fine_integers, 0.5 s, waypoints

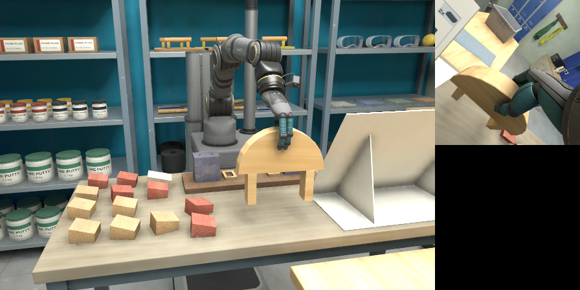R 662 26 198, 1 0 -100, 100 -5 1, 30, tips 13 16 104, 17 59 105, 3 59 105. Base. Camera 1356 -249 423, -94 17 -30, 18 98 -1
66238,2648,19843,22677,21633,58,3041,1271,1627,10445,1673,5915,10508,268,5941,10518,0,0,0

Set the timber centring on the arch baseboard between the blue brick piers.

45530,2973,20475,22171,22356,-98,1588,1372,4026,9845,1664,4337,10027,319,5077,10230,3,10,-3
